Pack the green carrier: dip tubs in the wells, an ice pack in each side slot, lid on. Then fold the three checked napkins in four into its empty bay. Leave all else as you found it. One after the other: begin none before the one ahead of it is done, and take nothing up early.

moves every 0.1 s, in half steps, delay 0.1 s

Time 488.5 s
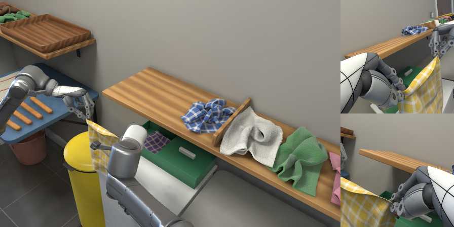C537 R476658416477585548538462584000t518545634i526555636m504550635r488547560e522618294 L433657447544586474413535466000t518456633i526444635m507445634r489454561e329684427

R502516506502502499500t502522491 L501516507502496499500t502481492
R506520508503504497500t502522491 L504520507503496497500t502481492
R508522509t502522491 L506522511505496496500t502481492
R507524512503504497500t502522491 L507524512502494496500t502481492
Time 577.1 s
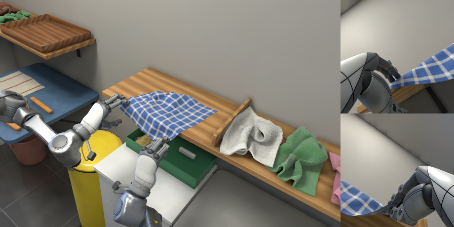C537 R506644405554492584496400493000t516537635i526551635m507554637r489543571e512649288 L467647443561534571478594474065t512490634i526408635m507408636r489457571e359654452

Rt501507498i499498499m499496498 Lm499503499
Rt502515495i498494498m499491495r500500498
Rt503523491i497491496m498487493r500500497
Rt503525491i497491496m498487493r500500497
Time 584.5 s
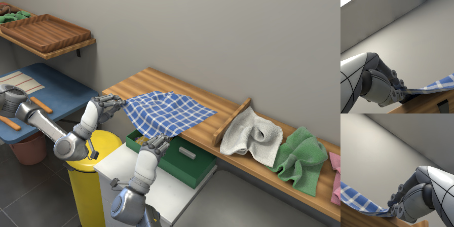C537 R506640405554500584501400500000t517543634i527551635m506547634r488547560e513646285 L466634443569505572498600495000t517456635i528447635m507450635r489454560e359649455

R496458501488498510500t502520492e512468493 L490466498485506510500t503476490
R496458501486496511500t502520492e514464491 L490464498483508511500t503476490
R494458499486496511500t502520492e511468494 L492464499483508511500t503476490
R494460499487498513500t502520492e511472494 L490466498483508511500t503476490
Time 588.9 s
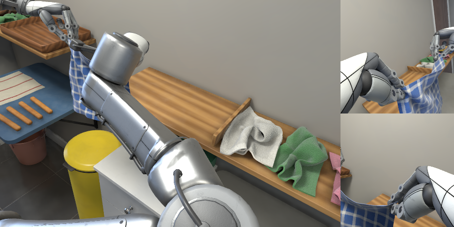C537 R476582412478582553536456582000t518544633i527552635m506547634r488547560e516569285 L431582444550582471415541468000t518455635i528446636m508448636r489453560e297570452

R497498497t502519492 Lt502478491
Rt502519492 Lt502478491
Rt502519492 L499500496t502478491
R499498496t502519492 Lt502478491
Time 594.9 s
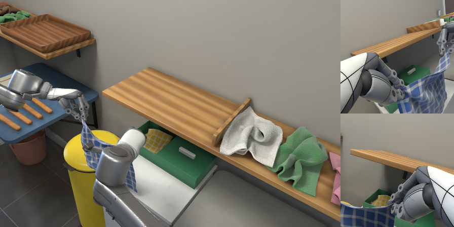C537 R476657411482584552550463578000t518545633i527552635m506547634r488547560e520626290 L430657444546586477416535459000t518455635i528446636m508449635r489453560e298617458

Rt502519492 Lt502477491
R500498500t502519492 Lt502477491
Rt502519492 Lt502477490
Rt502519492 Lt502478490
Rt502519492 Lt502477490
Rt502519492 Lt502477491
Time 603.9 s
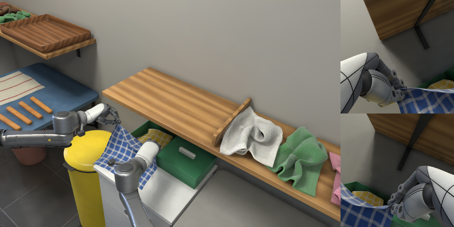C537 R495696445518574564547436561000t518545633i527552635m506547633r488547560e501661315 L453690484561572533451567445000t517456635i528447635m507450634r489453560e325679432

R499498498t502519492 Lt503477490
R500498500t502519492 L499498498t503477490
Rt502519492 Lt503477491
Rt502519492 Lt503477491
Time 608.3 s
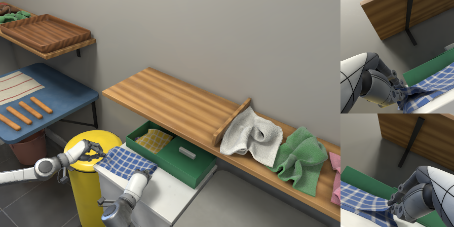C537 R488716429525561575536422551000t518544633i527552635m506547633r488547560e492675301 L439716457565561545461578451000t517456635i528447635m507450634r489453560e315698393

R494500487501500494500t502519492 L494500487503500503500t503476490
R495502484501500494500t502519492 L493502485504500505500t503476490
R493506482502500493500t502519492 L492506484505500503500t503476490
R495506484501500492500t502519492 L493508485507500502500t503477490
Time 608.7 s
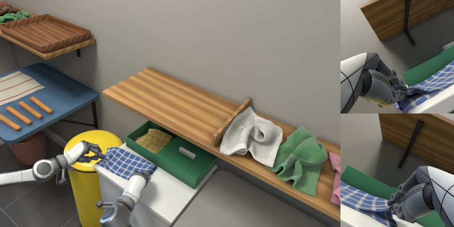C537 R488717426527560575533421551000t518544633i527552635m506547633r488547560e492675299 L438717455564561547459578453000t517456635i528447635m507450634r489453560e314698391

R496506488t502519492 L496506488507500502500t503476490
R498504491499500496500t502519492 L497504490t503476490
Rt502519492 L498502494503500500500t503476490
Rt502519492 Lt503476490
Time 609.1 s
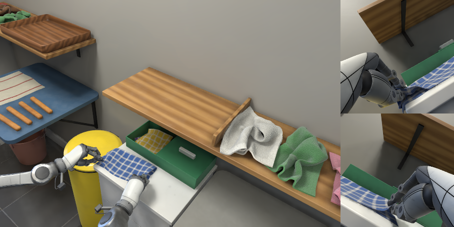C537 R487718424530559575530419551000t518545633i527552635m506547633r488547560e491676298 L437719452563560549458579456000t517456635i528447635m507450634r489453560e313697391

Rt502519492 Lt503476490
Rt502519492 Lt503476490
Rt502519492 Lt503476490
Rt502519492 Lt503476490
Rt502519492 Lt503476490
Rt502519492 L498498501t503476490
Rt502519492 Lt503476490
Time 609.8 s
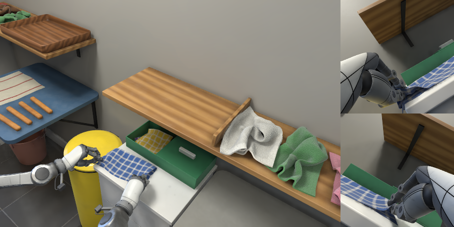C537 R487718424530559575530419551000t518545633i527552635m506547633r488547560e491676298 L437719453563560549459580456000t517456635i528447635m507450634r489453560e313697391

Rt502519492 Lt503476490
Rt502519492 Lt503476490
Rt502519492 Lt503476490
Rt501516494i496492497m500496497 Lt502481493i496508497m499505497r500501501
R499496498t500504498i498503500m501507500r501498504 L499496498t499499498i499494501m500490501r500502505
R499494498t498491500i500513500m501518502r501497507 Lt496522500i500476501m500471502r500503508
R497494497t498486501i500512499m501522503r500499506 L497494497t495528500i499471500m500472502r500500507
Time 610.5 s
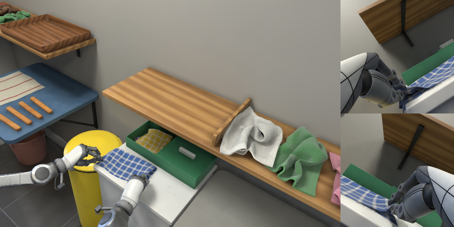C537 R487718424530559575530419551003t517541633i526560635m507560635r489544566e492675298 L437718453563560550459580456017t516465634i527432637m508431636r489456566e313697391

R495492494t497484501i499516499m500516501r500499506 L495492494t496526500i499476499m499476500r500501506
R495492491t499492501i499509500m500507500r500499505e506496498 L492494491t497520499r500501504
R494492487 L491496486t497519500
R492494484t500501500i500500501 L489500483t497518500
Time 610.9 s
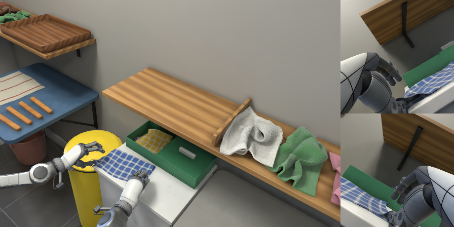C537 R486716422530559575529419551025t515530634i525571635m507571635r489543571e493675297 L436716452563560550459580456050t514481633i526415636m507414635r489456571e312698389

R488496479 L488498479t498513500
R487494475 L484496477
R491492474 L483494483498502501500t501496501
R494490477 L485494491495508504500t501492501
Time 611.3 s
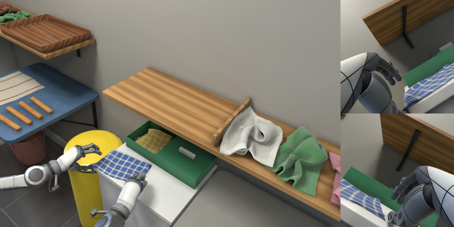C537 R484715417530559575530419551024t515531634i525571636m507571635r489543571e492675292 L432716447563561548457579456059t512490634i526415636m507414635r489457571e308697386

R495484478 L486494499494514508500t501492501
R498478476 L483492501493518511500e485494497
R501478476500500503500 L483490501492520509500e497502477
R505480483497498505500 L484488500490520510500e519514448
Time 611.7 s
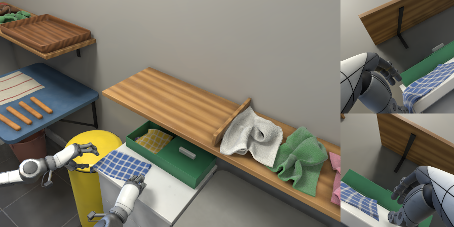C537 R484712413529559575530420552024t515531634i525571636m507571635r489543571e494673287 L430715447564567538448574458054t513484634i526415636m507414635r489457571e305697384

R510480490494496508500 L484490503492520512500e534518441
R511478494493496511500 L484488503490520510500
R512480496493496511500 L484492508495520509500
R510480497493494511500 L485494510503518510500
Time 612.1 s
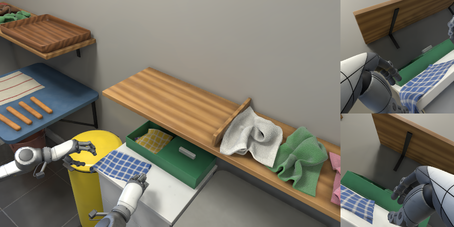C537 R486708411523565573534425556024t515531634i525571636m507571635r489543571e498669284 L427714448563574525436567463053t513484634i526415636m507414635r489457571e309699378

R510478497492494509500 L487494513512518508500
R510478497493496511500e525470495 L490494513515518506500
R512478496493496511500 L491494515519516505500
R512480496493496511500 L493494516519516505500e489488537
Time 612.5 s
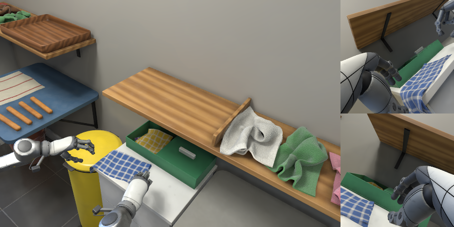C537 R488705410515570570538431562024t515531634i525571636m507571635r489543571e503663282 L424713451562574525429567479053t513484634i526415636m507414635r489457571e304696388

R513478497493496511500 L493494516519516505500e493490532
R514480499492496509500 L491496518518516506500e500494526
R514478501492494509500 L491496518518516506500e505496519
R515478503493494511500 L493494516518516506500e506496521
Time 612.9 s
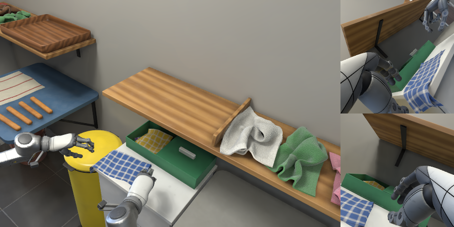C537 R491700410506575565541438567024t515531634i525571636m507571635r489543571e507656281 L423712455562573528424565499053t513484634i526415636m507414635r489457571e304694393

R515480506493496511500 L494496515519516505500e505496522
R515480509492496509500 L494500515519518505500e506496523
R516480510492494509500 L494502515514514499500
R516482513492494509500 L494504515507508486500
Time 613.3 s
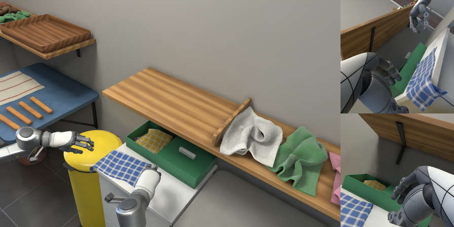C537 R494697412499579562542444572024t515531634i525571636m507571635r489543571e511650283 L422712458564571529424563514053t513484634i526415636m507414635r489457571e305694396

R519482513492496509500 L496508514501506479500
R517482514492496509500 L496510514501504476500
R518482516492494509500 L497512515501504476500
R518482519492494509500 L499512514500504474500
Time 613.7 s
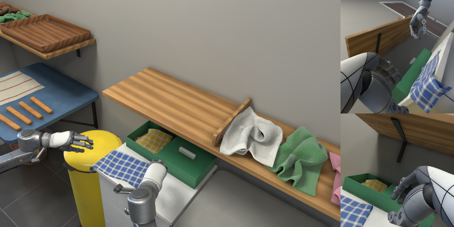C537 R498694415491582557543452576024t515531634i525571636m507571635r489543571e514643286 L422713461576559527436575517053t513484634i526415636m507414635r489457571e315698390

R518480519493494511500 L500512513500504474500
R518480519493494511500 L502516509501504476500
R518482516492494509500 L506518508499502477500
R518482516492494509500 L512522505497502477500e543502511
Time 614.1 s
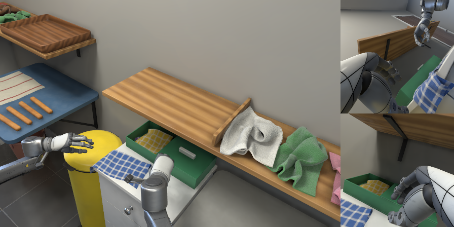C537 R501691419482584552543459581024t515531634i525571636m507571635r489543571e517635290 L423716464587544525452585519053t513484634i526415636m507414635r489457571e325700388

R518482516492496509500 L520530502495500475500e547500516
R515484516494496508500 L530536499494498477500
R513484513495496507500 L533536496494498479500
R510486510495496507500 L528530493495500484500
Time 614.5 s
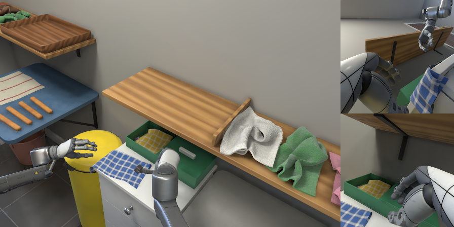C537 R505688422475585547543466584024t515531634i525571636m507571635r489543571e520628295 L429723464593529523468593515053t513484634i526415636m507414635r489457571e336700391

R508488506495498504500 L519520495496500488500
R504492505 L512512496496498493500
L506506498
R498498501500500500500 L502502499500500500500
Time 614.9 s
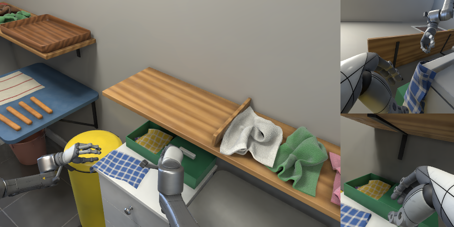C537 R506686423473585545542469585024t515531634i525571636m507571635r489543571e520625297 L432726463595523523474596512053t513484634i526415636m507414635r489457571e343700392

hold
hold
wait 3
R497496500
hold
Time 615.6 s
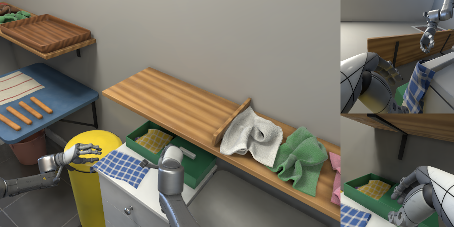C537 R506686424473585545542469585024t515531634i525571636m507571635r489543571e520625297 L433726463595523523474596513053t513484634i526415636m507414635r489457571e343700393

R497498500
hold
hold
R493502504500500497500t500501500i500497500m500498500
R486506509502502493500t501504500i500494500m500495500
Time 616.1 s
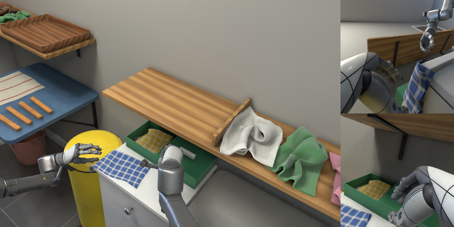C537 R506687424473585545542468585023t515531634i525570636m507570635r489543571e520625297 L433726463595523523474596513053t513484634i526415636m507414635r489457571e343700393

R476516517505504488500i500494500m500495500
R468524524507506484500t501504500i500494500m500495500
R463530528508508481500t501504500i500494500m500495500e483552532
R463528530509508480500i500494499m500495500e479552535
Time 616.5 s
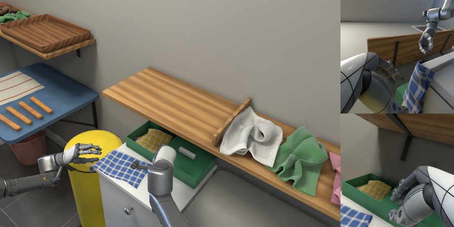C537 R501691429485586549542460582011t516536634i525562636m507564635r489543571e518633302 L432726463595523523473596513053t513484634i526415636m507414635r489457571e343700393

R463528530509506480500t501503501i500493500m500495500e475554536
R463526530509506482500t501503501i500494500m500495500e472554536
R462528529509508482500t501504500m500495500e469556538
R464528529509508480500t501506500i500498499m500496500e466556538
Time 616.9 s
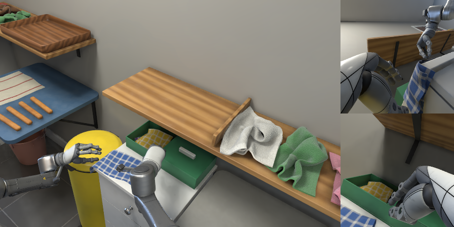C537 R494697436499583555540450577000t517540635i526555636m507557636r489543571e512644309 L432726463595523523474596513053t513484634i526415636m507414635r489457571e343700393

R466530528509508480500t501503499m500499499e464552538
R467528527509506480500t501507498i499497499m500497499r500500499
R471530524508506481500t501513495i498493498m500494497r500500497
R475532523506506485500t502520492i497490496m499491495r500500497
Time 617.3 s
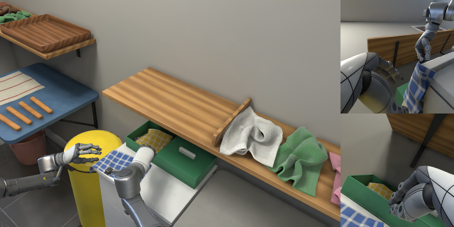C537 R488704442514579560535440572000t518545634i526554636m507554635r489543570e505655316 L432726463595523523474596513053t513484634i526415636m507414635r489457571e343699393

R479538522504504486500t501512496i498494497m499495498r500500497
R483542524505502483500t500502499i499498499m500501500r500500497e465532533
R488540520503502485500t500501500r500500497
R491538515501502489500t500501499i500498499r500500497
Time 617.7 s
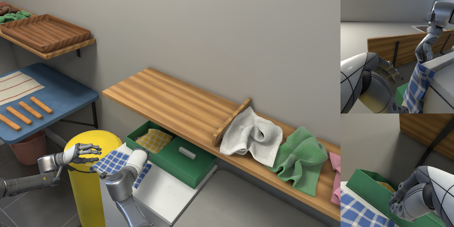C537 R485713447524575562530434569000t518545634i525555636m507554634r489543566e498662323 L432726463594523523473596513053t513484634i526415636m507414635r489457571e342700392

R496532508r500501498
R500526503502500499500r500502499
R500518500r500501500
R500510500 L499498498
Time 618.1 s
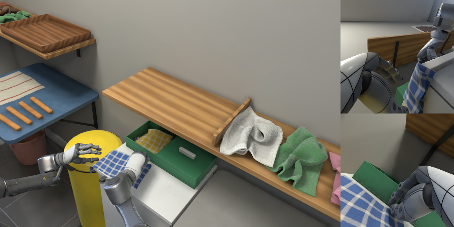C537 R485719449526574562529433568000t518545633i526555635m507554634r489545564e494666325 L432726463595523523474596513053t513484634i526415636m507414635r489457571e342700392

R500502497i499497499r500500501
Rt500506499i498494499m500498500
R502498493500502500500t501514496i497490497m499495498
R505498491t502520492i496487495m499492496r500501498
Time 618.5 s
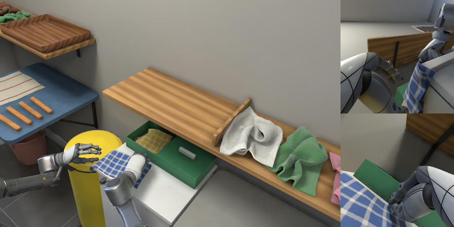C537 R485719448526574562529433568000t518545634i526554636m507553634r489545565e493666324 L432726463595523523474596513053t513484634i526415636m507414635r489457571e342700393

R508498488500504500500t502519492r500501497
R510498487500504500500i497489495e505496496
R509498485500504500500t502509496i499494497m500497499r500501497
R509498485500504500500t500500499i500499499m500502501
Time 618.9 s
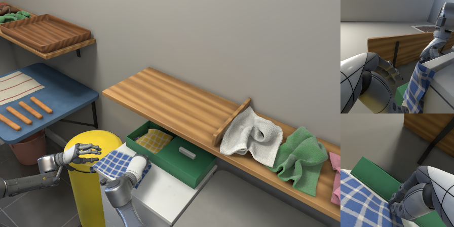C537 R487719446528574561531433568000t518547633i526555636m506551634r489546562e495665323 L432726463595523523474596513053t513484634i526415636m507414635r489457571e343700393

R509498485500504500500t500499500i500499500
R510498487500504500500t500500499r500499502
R508498488500504500500i500498499r500499503
R507498489r500499503
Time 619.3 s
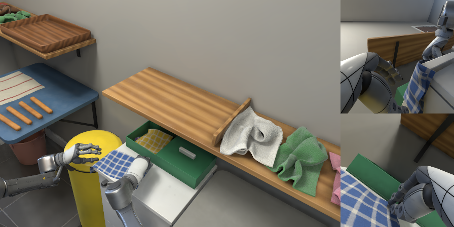C537 R489719443529574560533433567000t518544633i526555636m506553634r489546563e495666320 L432726463595523523474596513053t513484634i526415636m507414635r489457571e343700393

R504498492502502499500r500499502
Rt500502500r500499502
R500498497
hold
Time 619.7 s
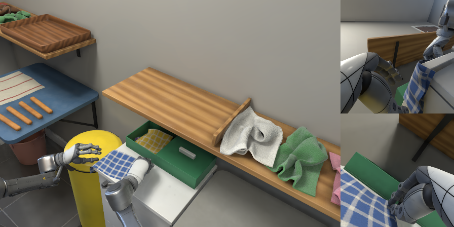C537 R490719442530574560533433566000t518545633i526555636m506553634r489544565e495666319 L432726463595523523474596513053t513484634i526415636m507414635r489457571e343700393

hold
hold
R496494501497498500500i499498499
R491492505496496501500t500502500
R488492510493496504500t500503500i499497499
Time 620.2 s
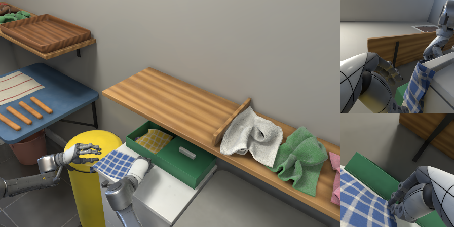C537 R489719443529575559532434568000t518545633i526555635m506553634r489544565e496665320 L432726463595523523474596513053t513484634i526415636m507414635r489457571e343700393

R487494513493496504500
R490498510493496504500
R494502508494496502500t500502499
R495504504497496503500t500502499e503490513
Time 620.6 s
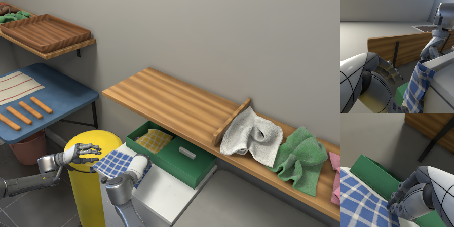C537 R487719445525579556532438572000t518546634i526556636m506553635r489544565e496664322 L432726463595523523474596513053t513484634i526415636m507414635r489457571e343700393

R498506501497498503500t500502499e502494509
R502504499t500505498i498493498m500498499e498500504
R500504497t501513495i497489496m500494497e497502503
Rt502519492i496487495m500492495r500501498
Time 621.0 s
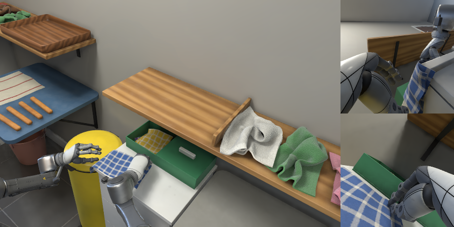C537 R487720446524580555532440573000t518546633i526554636m506552634r489544565e496663323 L432726463595523523474596513053t513484634i526415636m507414635r489457571e343700393

R500500497t502519492r500501497
R502498493500502500500t502518492
R505498491t502517493m498494497r500501498
R507498489500502500500t501517493i496487495r500501498
